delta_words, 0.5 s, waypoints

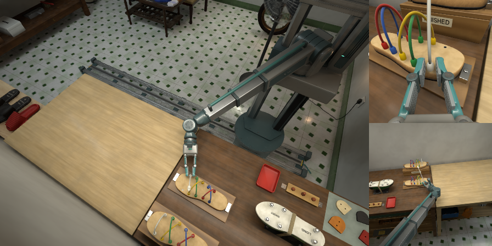R 17 895 294, -1 26 -96, -100 0 1, 18. Base. Camera 947, -1 84 54, 100 1 0

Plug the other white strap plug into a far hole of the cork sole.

R left 10 up 32 away 35 tipnear 2 ccw 6 tipleft 19 open 24 B500500500
